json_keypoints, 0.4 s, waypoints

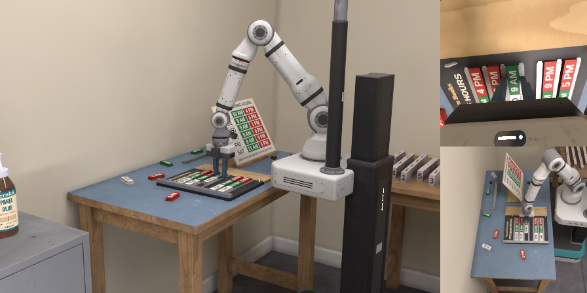R 389 220 31, 0 1 -100, -99 -12 0, 29. Base. Camera -1015 1860 669, 63 -74 -24, -76 -65 0
{"arm": {"points": [389.6, 219.8, 151.1, 413.4, 223.2, 31.0, 364.8, 217.6, 31.2]}, "base": [0.0, 0.0, 0.000]}

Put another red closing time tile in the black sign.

{"arm": {"points": [387.6, 235.4, 174.3, 412.6, 238.5, 54.4, 363.9, 232.9, 54.1]}, "base": [-0.2, 0.0, 0.000]}
